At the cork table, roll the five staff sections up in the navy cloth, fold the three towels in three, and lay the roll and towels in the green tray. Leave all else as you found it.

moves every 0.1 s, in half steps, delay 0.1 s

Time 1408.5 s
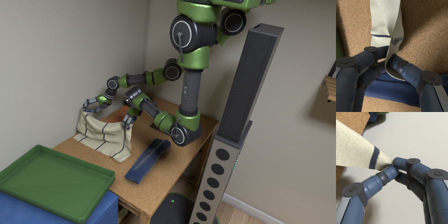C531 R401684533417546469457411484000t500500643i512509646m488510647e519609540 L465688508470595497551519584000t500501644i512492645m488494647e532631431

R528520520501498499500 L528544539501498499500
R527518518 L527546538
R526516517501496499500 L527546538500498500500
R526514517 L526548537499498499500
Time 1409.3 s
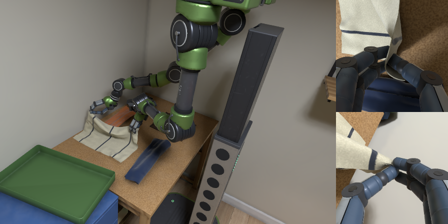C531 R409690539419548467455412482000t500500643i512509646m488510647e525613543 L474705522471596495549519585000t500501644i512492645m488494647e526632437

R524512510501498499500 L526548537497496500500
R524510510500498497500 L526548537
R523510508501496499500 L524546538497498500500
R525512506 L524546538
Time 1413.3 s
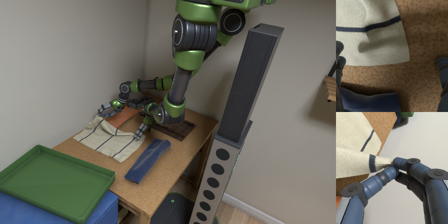C531 R420696542421550464455413479000t500500643i512509646m488510647e534619544 L486725542474596490549522585126t500573646i512426647m488426647e517630459

L504448479513524493500t500503499
L501446473517528491500t500506498
R501498499501500499500 L498454470514532494500t500506498
R503500500 L493466468508536497500t500504498
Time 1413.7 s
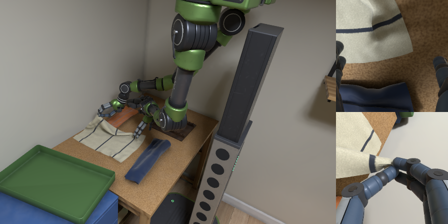C531 R419696542421550464455413479000t500500643i512509646m488510647e534619544 L487718539477597499559515579126t500571647i512426647m488426647e519631450

R504504501501502496500 L487476459501538499500t500502499
R507510504501502496500 L481482451499540499500
R510512504503502494500 L480484444497540500500
R511514506 L477486435497540500500
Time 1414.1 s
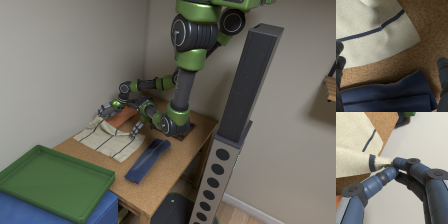C531 R420697543422552465453414479000t500500643i512509646m488510647e533619544 L485713533479598508576511565126t500575645i512426647m488426647e521632444

R514516506501502496500 L476488431496538501500
R516518507501502496500 L473490428496538501500
R516518507503502494500 L473492428496538501500
R516520507503502494500 L471494429497538500500
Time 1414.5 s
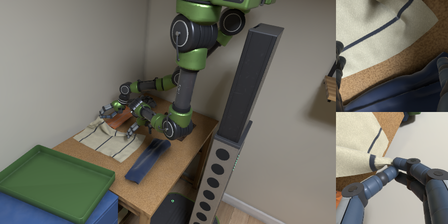C531 R422700544423554466450416478000t500500643i512509646m488510647e533619544 L480711522481598511589512545126t500575645i512426647m488426647e524632440

R514520506503502494500 L471496432496538501500
R513518507503504494500 L473498434496538501500
R513516504503504494500 L474500438494538503500
R513516504503506494500 L476500439492538503500
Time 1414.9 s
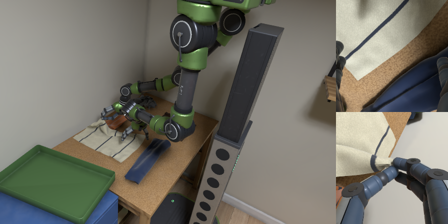C531 R424704545425558468447418478000t500500643i512509646m488510647e532618544 L475710509484598514597513520126t500575645i512426647m488426647e526632438

R514516503504506493500 L476502442490538504500
R516516504504506493500 L474504444490538504500
R516516504503504492500 L474506444490538504500
R516518504503504492500 L474506444490538504500
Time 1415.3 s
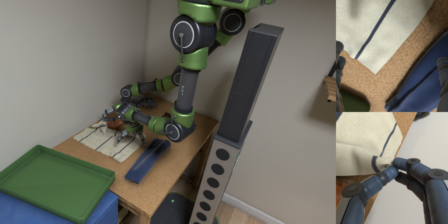C531 R426707546426561472443421478000t500500643i512509646m488510647e532618544 L471711500485598513599515500126t500575645i512426647m488426647e526632438

R516518504503506492500 L476508445490538504500
R516518504503506492500 L474510446490538504500
R516518504503506492500 L474512446490536504500
R514518503503506494500 L473514448489536506500
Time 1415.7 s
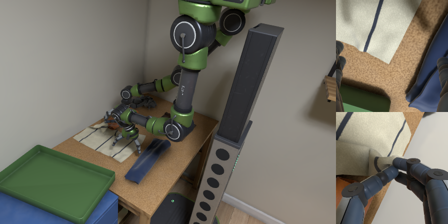C531 R428711547428565475439424479000t500500643i512509646m488510647e531618544 L466712490486598512596517477126t500575645i512426647m488426647e525632439

R514516503503504494500 L476514451490534504500
R516516501503504494500 L477514455492532506500
R513512501503504494500 L483510466494526503500
R510508501 L487508476494518503500
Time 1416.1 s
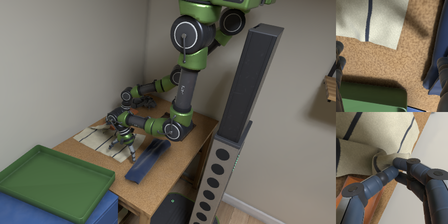C531 R430714547430568478435427479000t500500643i512509646m488510647e530617544 L461715482486598510588517456126t500575645i512426647m488426647e524632440

L494504486
R504500501 L499500493499504501500
L501498499
hold
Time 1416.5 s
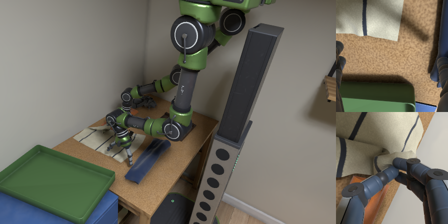C531 R431715548431569479434428480000t500500643i512509646m488510647e530617543 L459716478486599509584517449126t500575645i512426647m488426647e524632440

hold
Lt500497500i500503500m500503500
R504498501t500511493i500489495m500487494 Lt500489500i500511500m500511500
R506496503t500493500i500502499m500501498 Lt500488500i500512500m500511500
R507496507t500480502i500513501m500512500 Lt500489500i500511500m500510500
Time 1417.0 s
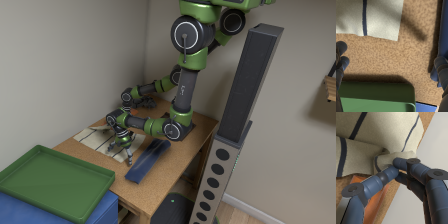C531 R432715548431569479434428480000t500499643i512510646m488510646e530617543 L459716478486599509584517449113t500566646i512436647m488436647e524632440

R509494508t500480502i500515501m500515500 Lt500489500i500511500m500510500
R509494508t500480502i500513501 Lt500489500i500511500m500510500
R507494507t500489501i500506500 Lt500489500i500511500m500510500
R506496506m500502500 Lt500489500i500511500m500510500
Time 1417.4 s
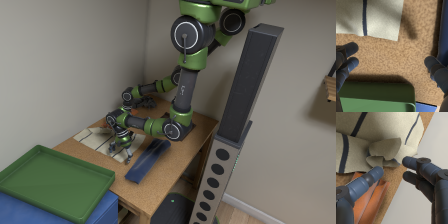C531 R432715549431569479434428480029t500477645i512524647m488523646e532618544 L459716478485599509584517449090t500554646i512448647m488446647e524632440

R510494507500502497500t500499500 Lt500489500i500511500m500510500
R516488510501504496500 L501500501t500489500i500511500m500511500
R531476517501508490500 L503500503t500489500i500512500m500511500
R544464524503512486500 L503498506t500488500i500512500m500511500
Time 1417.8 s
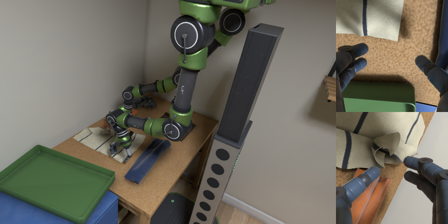C531 R434714551432571480432429480033t500474645i512525646m488524646e534619544 L459716479486599509584517449064t500541646i512461647m488458647e524632440

R555458527504516482500 L503498506t500488500i500512500m500512500
R564460524504518479500 L503498506t500494500i500506500m500512500
R565472514504520476500 L503498506t500494499i500506499m500506499
R565486503503520475500 L503500506499500499500t500498499i500502499m500501499
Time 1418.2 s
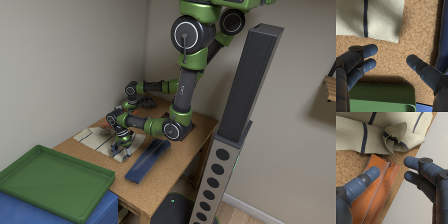C531 R444707555439578488423438486033t500474645i512525646m488524646e543624543 L459716480485599509584517449040t500529646i512472647m488472647e523632440

R564496493503520475500 L503500506t500493498i500506499m500504499
R566502487501520476500 L503502506497500497500t500498500i500501500m500503500
R566504484500520475500 L503502506499500496500t500495499i500504499m500505499
R572508481500520475500 L503502506499500496500t500501501i500499501m500501501
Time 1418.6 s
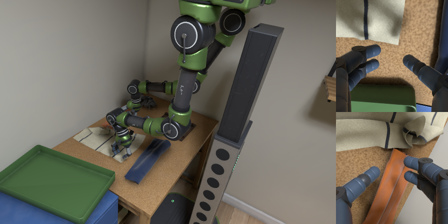C531 R455707554450587496413450495033t500474645i512525646m488524646e549626541 L460716481487599508584516449032t500524645i512476646m488475646e522632441

R571508480500520475500 L503502506499500496500t500502501
R571510477500520475500 L504502507497500497500m500499501
R568512477500520475500 L504504507496500496500
R566514476500520475500 L504504507
